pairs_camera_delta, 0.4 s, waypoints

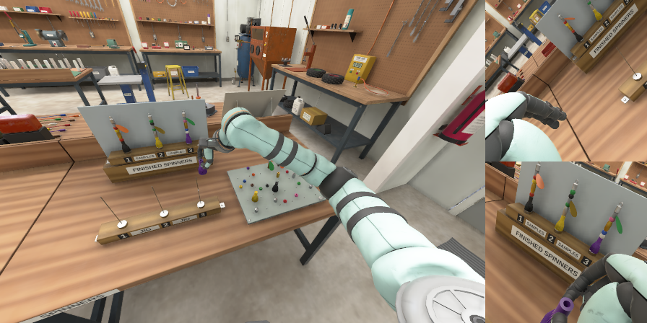R -128 10 502, -39 81 43, -47 -58 67, 4, tips 15 26 90, 16 48 92, 5 38 53. L -469 162 130, -5 77 63, 34 61 -72, 81, tips 13 10 103, 18 -89 104, 3 -90 105. Base. Head -20 32. Camera 549, 5 -77 -63

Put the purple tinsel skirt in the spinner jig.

R: position x=-19 y=+9 z=-5 grip=-4 thumb thumb_x=+1 thumb_y=+5 thumb_z=-2 index index_x=+1 index_y=-5 index_z=-2 middle middle_x=+0 middle_y=+0 middle_z=+1 | L: position x=+0 y=+0 z=+0 | base forward=+0 left=+0 turn_left=+0.0
